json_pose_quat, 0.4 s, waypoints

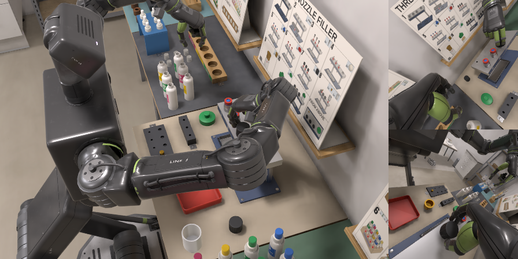R 453 -21 219, 0 0 -100, -50 87 0, 42, tips 14 17 124, 24 74 125, 5 73 125, -10 43 56, -22 42 50. L 392 303 317, 0 0 -100, -94 34 0, 21, tips 15 -22 124, 15 -72 126, 7 -43 74, -10 -41 66, -21 -39 59. Base. Camera 126 -814 1151, 15 66 -74, 96 -27 -5
{"right": {"position": [0.453, -0.021, 0.219], "rotation": [0.000, -0.258, 0.966, 0.001], "gripper": 0.042, "thumb": [0.014, 0.017, 0.124], "index": [0.024, 0.074, 0.125], "middle": [0.005, 0.073, 0.125], "ring": [-0.010, 0.043, 0.056], "little": [-0.022, 0.042, 0.050]}, "left": {"position": [0.392, 0.303, 0.317], "rotation": [0.001, 0.574, -0.819, -0.002], "gripper": 0.021, "thumb": [0.015, -0.022, 0.124], "index": [0.015, -0.072, 0.126], "middle": [0.007, -0.043, 0.074], "ring": [-0.010, -0.041, 0.066], "little": [-0.021, -0.039, 0.059]}, "base": [0.000, 0.000, 0.000]}

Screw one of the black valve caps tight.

{"right": {"position": [0.453, -0.020, 0.219], "rotation": [-0.002, -0.594, 0.804, 0.002], "gripper": 0.045, "thumb": [0.015, 0.016, 0.124], "index": [0.024, 0.076, 0.125], "middle": [0.007, 0.077, 0.125], "ring": [-0.010, 0.040, 0.064], "little": [-0.021, 0.039, 0.059]}, "left": {"position": [0.392, 0.303, 0.316], "gripper": 0.022, "middle": [0.007, -0.044, 0.074], "little": [-0.021, -0.039, 0.058]}, "base": [0.000, 0.001, 0.000]}
